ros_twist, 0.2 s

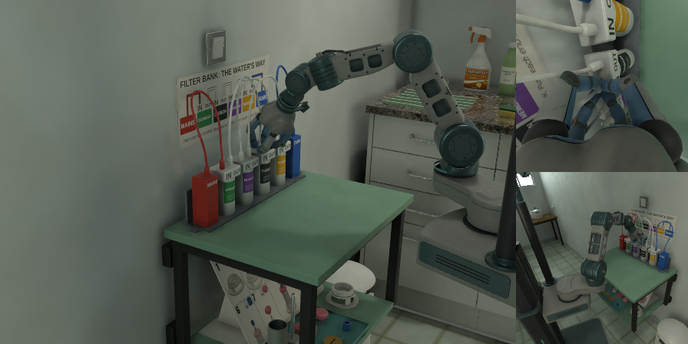R 682 222 161, 56 5 -83, -64 66 -40, 7, tips 0 -17 157, 10 0 156, 0 9 156, -17 0 157. Camera -655 1367 719, 72 -61 -34, -64 -76 1

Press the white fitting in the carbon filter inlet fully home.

twist: {linear: {x: -0.003, y: 0.006, z: 0.050}, angular: {x: 0.00, y: 0.00, z: 0.00}}
gripper: {position: 0.000}
thumb: {thumb_x: 0.000, thumb_y: 0.000, thumb_z: 0.000}
index: {index_x: 0.000, index_y: 0.000, index_z: 0.000}
middle: {middle_x: 0.000, middle_y: 0.000, middle_z: 0.000}
ring: {ring_x: 0.000, ring_y: 0.000, ring_z: 0.000}
